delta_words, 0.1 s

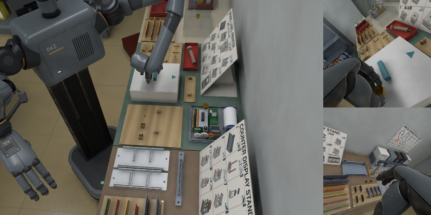R -349 648 332, 0 100 0, 65 0 -76, 96, tips 17 -13 122, 29 106 123, 6 107 125, -18 107 121. L -112 1000 1013, -1 100 -6, -3 -6 -100, 17, tips 17 -30 123, 25 -65 124, 6 -62 124, -13 -41 60. Base. Camera 1125, -4 77 64, 100 5 0

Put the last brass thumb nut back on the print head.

R right 1 down 1 near 1 L right 43 up 3 near 43 ccw 13 close 15t501482494i499509497m500510496r500499497 B500500500
